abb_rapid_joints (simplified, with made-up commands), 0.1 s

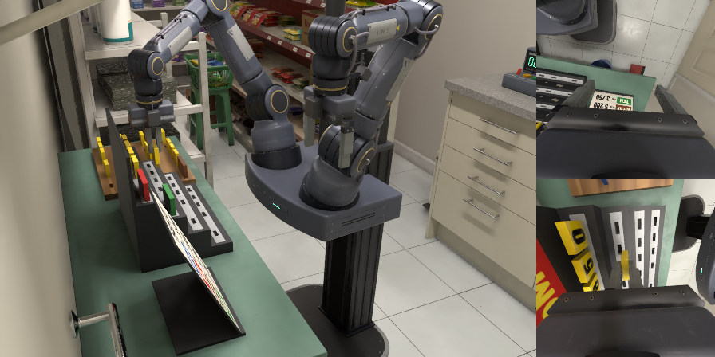R joints -12 28 13 93 -26 71 -50, 457 -108 207, 0 0 -100, -99 10 0, 11. L joints 22 -22 5 105 -17 91 -18, 241 361 331, 0 0 -100, 0 100 0, 110. Torso joints 510. Base. Camera 788 1098 724, -44 -78 -45, -87 49 0
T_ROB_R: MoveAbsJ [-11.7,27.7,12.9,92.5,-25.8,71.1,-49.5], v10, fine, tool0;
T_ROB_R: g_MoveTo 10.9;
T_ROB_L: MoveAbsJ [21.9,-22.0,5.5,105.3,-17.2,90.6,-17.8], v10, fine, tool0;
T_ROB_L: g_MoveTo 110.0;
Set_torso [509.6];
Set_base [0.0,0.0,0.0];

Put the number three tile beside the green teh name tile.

T_ROB_R: MoveAbsJ [-16.8,33.5,13.6,86.5,-26.1,72.9,-44.7], v400, fine, tool0;
T_ROB_R: g_MoveTo 0.0;
Set_base [-0.1,-0.2,0.0];
